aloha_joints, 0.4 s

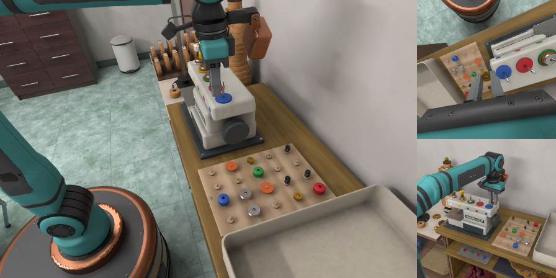R joints 22 -8 101 0 86 -1, 539 -195 232, 0 -1 -100, 36 93 -1, 18. Camera 300 -634 530, 32 67 -67, 87 -49 -8
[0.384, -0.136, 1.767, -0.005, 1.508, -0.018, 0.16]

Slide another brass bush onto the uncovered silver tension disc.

[0.170, -0.103, 1.690, -0.001, 1.559, 0.354, 0.00]
